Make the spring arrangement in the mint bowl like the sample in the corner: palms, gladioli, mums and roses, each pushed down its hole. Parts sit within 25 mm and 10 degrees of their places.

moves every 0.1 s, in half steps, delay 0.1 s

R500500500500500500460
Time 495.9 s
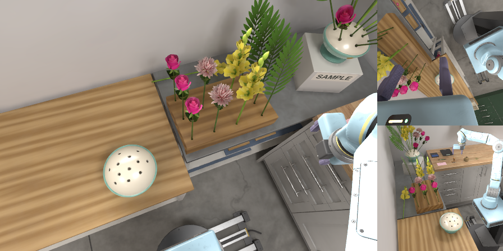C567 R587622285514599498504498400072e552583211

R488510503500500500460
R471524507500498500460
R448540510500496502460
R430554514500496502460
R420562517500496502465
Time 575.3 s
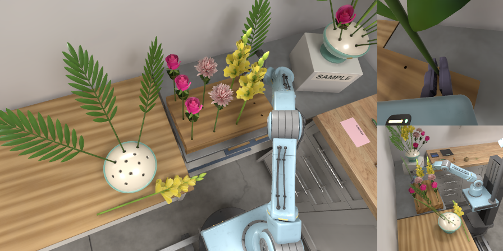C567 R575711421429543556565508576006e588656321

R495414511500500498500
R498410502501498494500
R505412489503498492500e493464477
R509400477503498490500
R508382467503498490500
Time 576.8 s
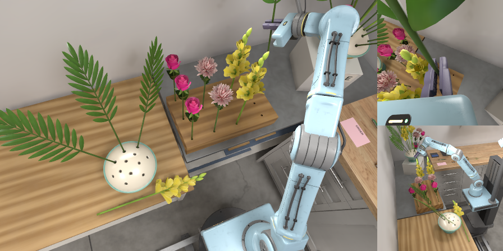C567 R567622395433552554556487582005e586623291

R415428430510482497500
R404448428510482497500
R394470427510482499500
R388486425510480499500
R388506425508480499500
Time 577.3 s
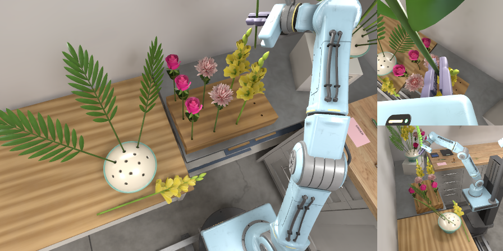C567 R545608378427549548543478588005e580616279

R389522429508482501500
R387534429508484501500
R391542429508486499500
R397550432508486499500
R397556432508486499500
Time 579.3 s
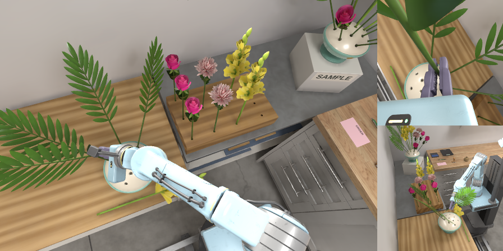C567 R441673296421553529504456590005e545616241

R434572410502500486500
R438568406502500486500
R449560420502502486500
R463544435504500486500
R475530453503498488500
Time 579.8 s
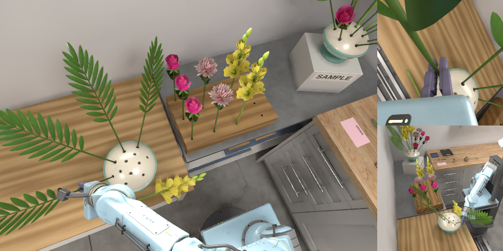C567 R426689274427561531499455589005e529627222

R488514479501500494500
hold
hold
hold
hold
hold
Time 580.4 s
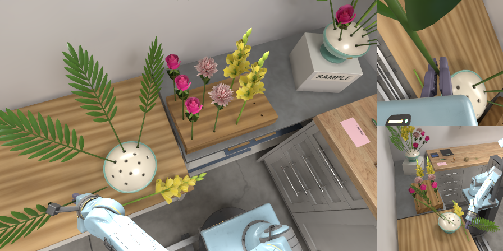C567 R423694268431565531496454588005e525633214

R500500502
hold
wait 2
R501500512502502500500
R503498525504506502500
R504496533506510505500
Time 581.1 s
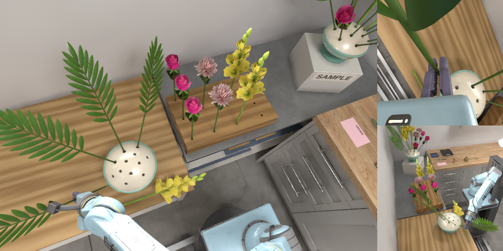C567 R423693271431564533498452588005e524633215

R504496533506510505500
R505500527504508502500
R507504523504506502500
R506508515
R507512509
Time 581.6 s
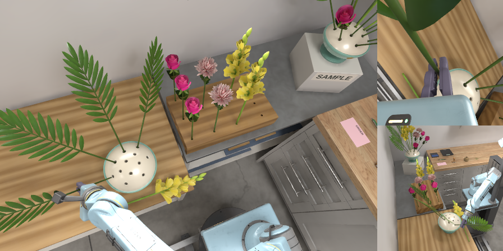C567 R424694278431561540505449586005e523634216

R509514507
R511516509
R513524514
R518530516
R518532516502500496500
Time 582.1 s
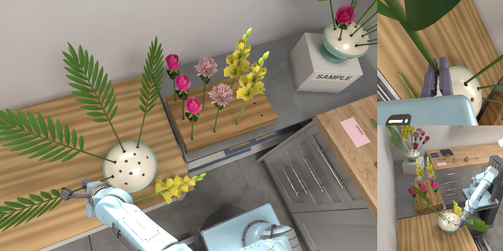C567 R427699280432561540505449586005e524632221

R517534514505500493500
R511536507507500491500
R509528507507500491500
R506516503505500494500
R502508502
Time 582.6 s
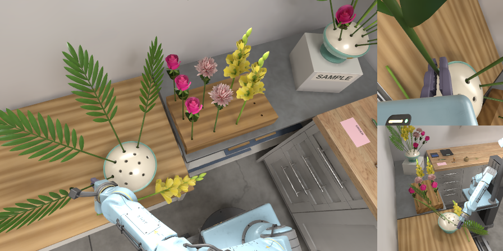C567 R431706283435563544502444583006e523632224

hold
hold
R500502502500500500507
R500502504500500500516
R501498508
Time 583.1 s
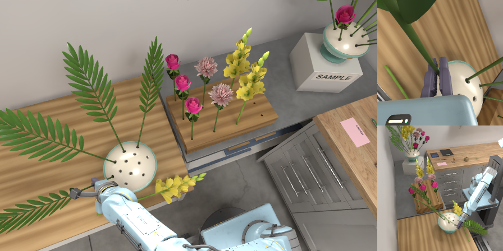C567 R431707284436563544502444583013e523633224

R499492510500500500518
R499490510
R499492512500500500513
R501492512
R501494510
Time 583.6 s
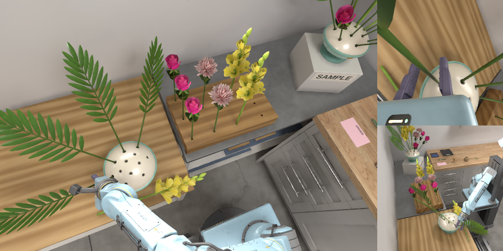C567 R431705287436563544502444583041e523632225

R502496504
hold
hold
hold
R513486491
R528472481
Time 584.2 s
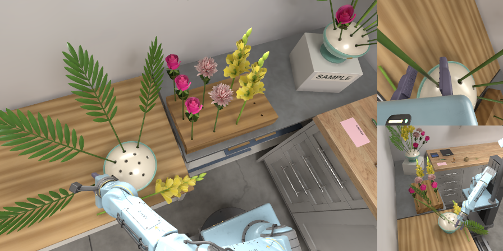C567 R431704287436563544502444583041e524631225

R538470484496504502500
R543480497492508501500
R559488515488510499500
R576490525482512496500
R590494539480514496500
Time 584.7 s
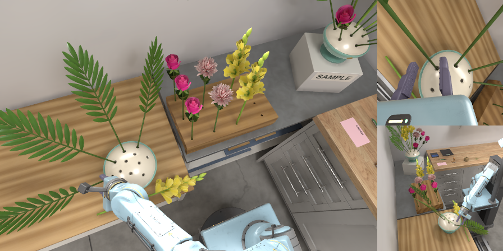C567 R442698285438565543506448586041e532625222

R598498541480514496500
R601500548480514498500
R599500546480512498500
R599500546482512498500e552472534
R598502543484512500500e551476532
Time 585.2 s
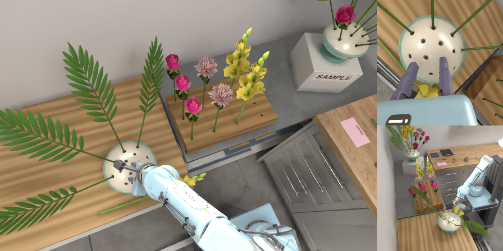C567 R471697298445575537516466593041e549614233

R598504543486512502500
R599504546487514505500
R600504544487514507500
R598506543489514509500
R600506544493514509500
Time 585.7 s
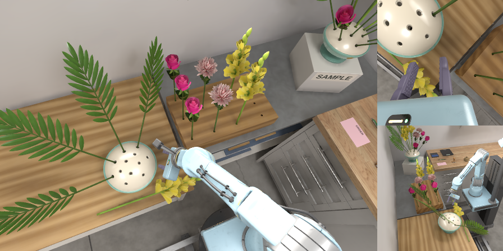C567 R495698309446577534527478594041e562609241

R600506542497514512500
R600508542498516514500
R600508544498518516500e521496512
R598510543500520516500
R598510543502520516500
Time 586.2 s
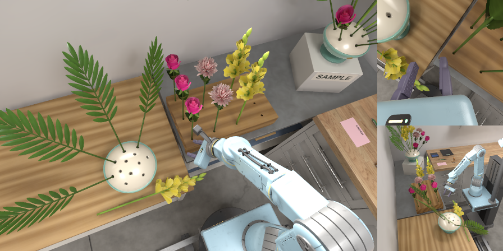C567 R522700321442572539543486589041e573606246

R600512544504522517500
R600512544504524517500
R597512545504526517500
R599512550504526517500
R597514549504526515500
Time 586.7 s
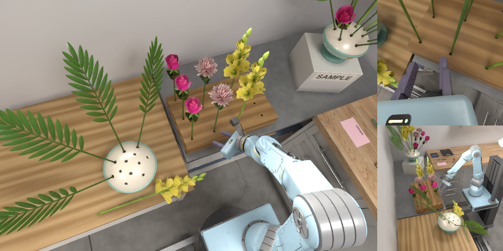C567 R551703334442560555565493576041e573609258

R599514552504528515500e486524567
R593514551504530515500
R581514550503528512500
R558514541501522508500
R533512528499516506500
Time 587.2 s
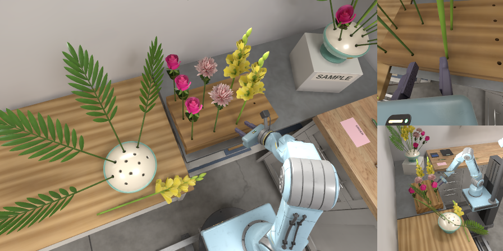C567 R576707347451551571582500557041e572615275

R515506514500510504500
hold
hold
hold
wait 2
R486512515
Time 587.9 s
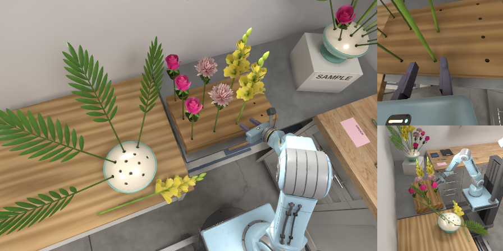C567 R579708350454550573585502552041e571616276

R471524529
R461534538
R461534538
R463528526
R468516512500498500500
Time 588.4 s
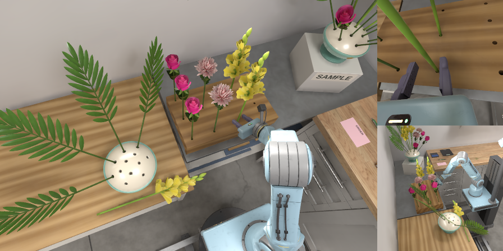C567 R570715358454550573585502552041e564623285

R484506502
R496502502
hold
R500500500500500500466
R500500500
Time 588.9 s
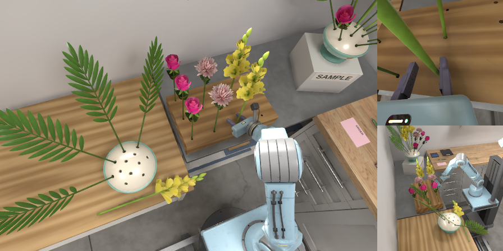C567 R567717359454550573585502553041e562624285

hold
hold
hold
hold
hold
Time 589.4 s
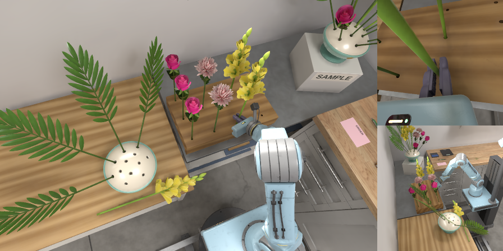C567 R567717359454550573585502553007e562624285

hold
R500476504
R497450506
R497428510
R495422509
R494434501502498502500
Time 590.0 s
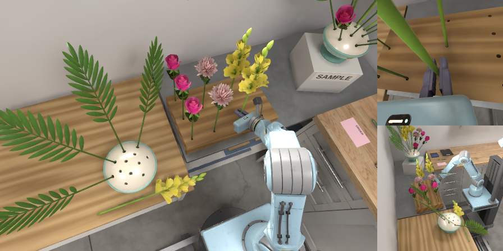C567 R566703361453550573585502553007e567616275

R491452489501496506500
R481464472501492510500
R470466450503490512500
R455464432504488517500
R443464421504484519500
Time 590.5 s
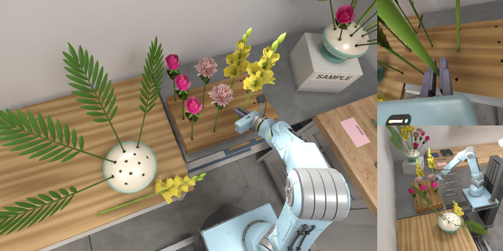C567 R561693353445545570581508558007e573611265

R433468418502484516500
R427472421500484516500
R419476430498484514500
R412478440497484512500
R405480449497484510500
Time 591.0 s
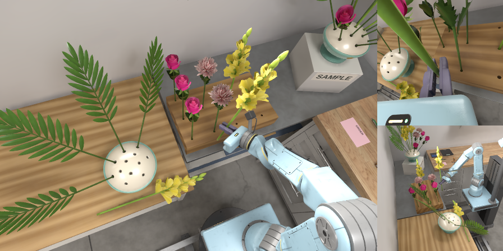C567 R539685330428535560569520570007e584605247

R402484457497484508500
R397488466496484504500
R395490472494484503500
R394492478494484503500
R393494482494486501500e447510506
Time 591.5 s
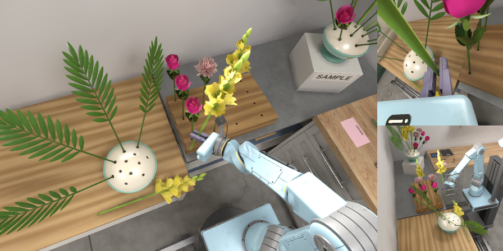C567 R511681321419534548557527578007e578605246

R393494486494486501500
R393494484496486502500
R395494486496488502500
R395494484496488504500
R395496482495486506500
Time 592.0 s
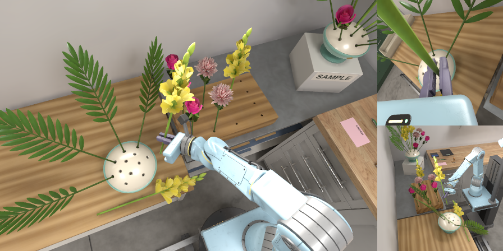C567 R482680317413535536547532583007e563609249

R402496481497486506500
R423498485497488506500
R447500490497492506500
R472500495500496504500
hold
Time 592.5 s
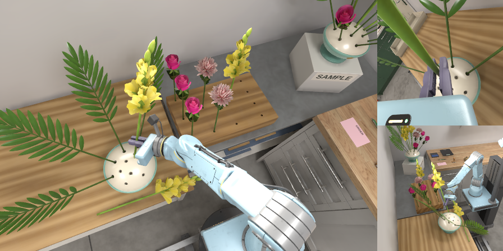C567 R464680314409532527538536585007e553614252

hold
hold
hold
R501510512
R499518522
R499524530498498498500
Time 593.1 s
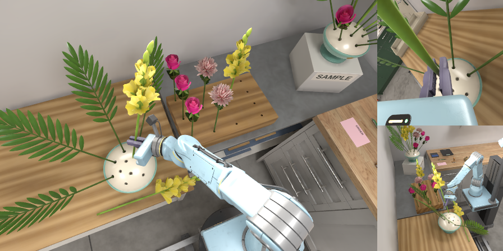C567 R464681315409532527537536586007e551615253

R499524528
R499524522
R497524512
R498518504
R498516498
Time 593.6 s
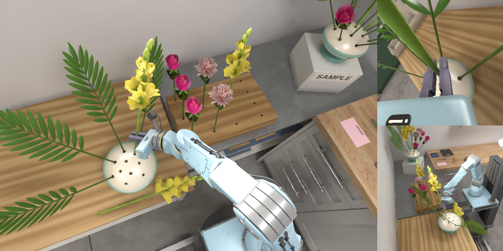C567 R463687321409533526537536586007e547618258

R497516494
R495520493
R495528491
R495536487
R493540487498500502500
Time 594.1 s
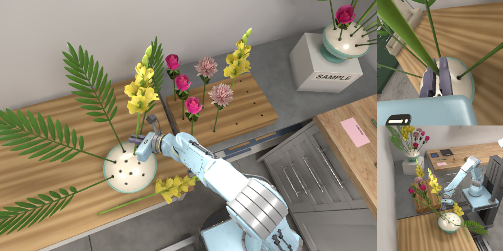C567 R462693319409533526537536586007e543621258

R493538489496500504500
R497534492494500503500
R499526494494500503500
R498514498e486508500
hold
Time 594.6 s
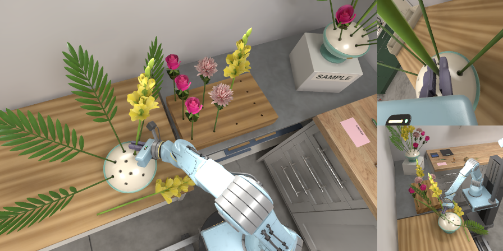C567 R461701317408531525536540584007e539624261

hold
hold
R498506500500500498506
R500504502500500498515
R501500506
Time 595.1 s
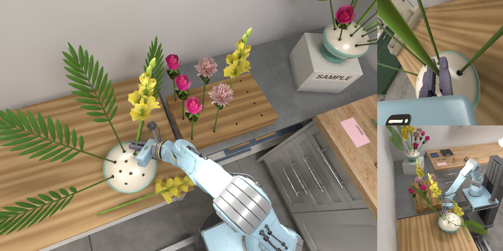C567 R461702317408532524536541584016e538624260

R505500511500500500510
R505506513
R505506513500500500513
R507506513
R505504511
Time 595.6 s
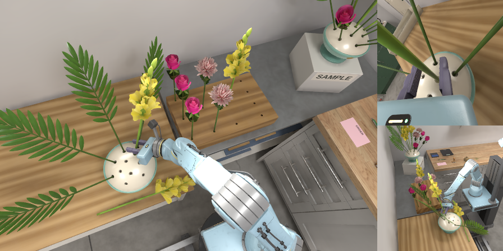C567 R462703319408531524536541584041e538625262

hold
R500502502
hold
hold
R523492493
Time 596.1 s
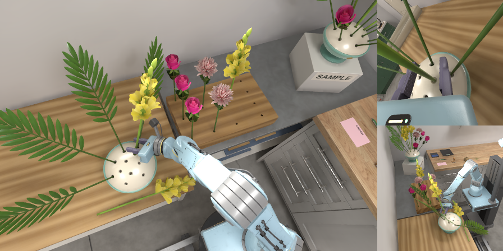C567 R463703321408532524536541584041e538626263

R546484487
R568484486506504499500
R582492487513508493500
R594496487517508492500
R602500492517508490500
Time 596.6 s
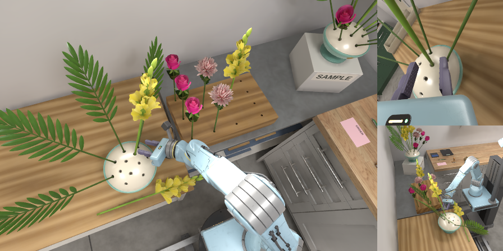C567 R479701318410532530540534585041e548618259

R605504498517508490500
R606504502515506490500
R606504510511506491500
R607506518509506493500
R604506526507506493500
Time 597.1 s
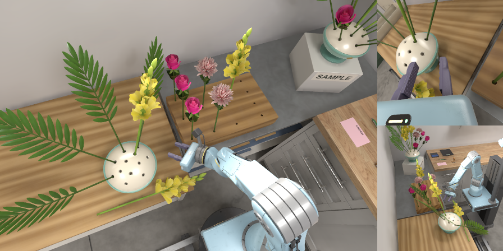C567 R505701318415535539547520586041e558613258

R601504532505504493500
R598504540503504492500
R595504547501506494500
R592506555498508496500e514510538
R587506562498508496500e507516543
